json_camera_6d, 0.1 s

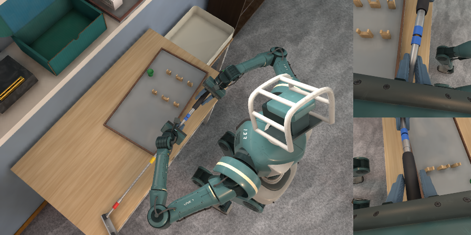R 119 -87 1424, -65 57 50, -73 -64 -23, 32. L 20 37 1405, 35 -35 87, 78 62 -6, 12. Base. Camera 1420, 5 -37 -93
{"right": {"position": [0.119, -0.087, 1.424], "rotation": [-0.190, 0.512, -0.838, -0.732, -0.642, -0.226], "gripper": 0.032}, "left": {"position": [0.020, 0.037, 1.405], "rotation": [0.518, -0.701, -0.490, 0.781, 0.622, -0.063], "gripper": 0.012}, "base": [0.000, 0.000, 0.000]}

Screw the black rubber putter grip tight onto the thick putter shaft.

{"right": {"position": [0.119, -0.087, 1.424], "rotation": [-0.214, 0.535, -0.818, -0.730, -0.644, -0.230], "gripper": 0.032}, "left": {"position": [0.020, 0.037, 1.404], "rotation": [0.522, -0.696, -0.493, 0.776, 0.628, -0.065], "gripper": 0.000}, "base": [0.000, 0.000, 0.000]}
